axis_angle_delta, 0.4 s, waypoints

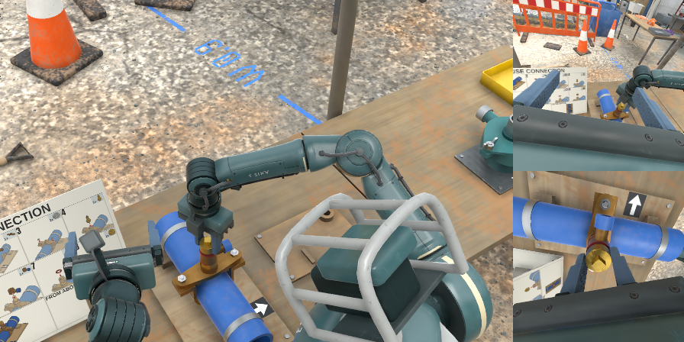R 460 60 219, 0 -2 -100, -92 -40 1, 35. L 331 291 534, 90 -33 -29, -35 -94 -1, 110. Base. Camera -317 457 1327, 58 -39 -71, -54 -84 2

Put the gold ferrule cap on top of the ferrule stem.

right position: 0.0 0.1 0.0; rotation: 0.02 -0.01 1.00 10.9; gripper: 4.7
left position: -0.1 0.0 0.0
base: 0.0 0.0 0.0
